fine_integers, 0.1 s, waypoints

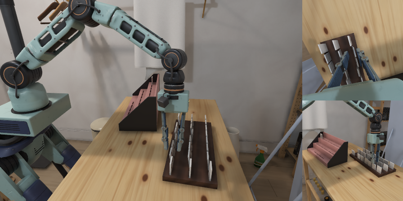R 626 -99 95, 0 -14 -99, -100 8 -1, 31. Base. Camera 647 -647 482, -15 91 -38, 99 15 -3
62573,-9917,9516,20676,-22326,1637,3099,0,0,0

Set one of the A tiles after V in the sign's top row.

62625,-10004,7844,20689,-22330,1732,3101,26,0,7
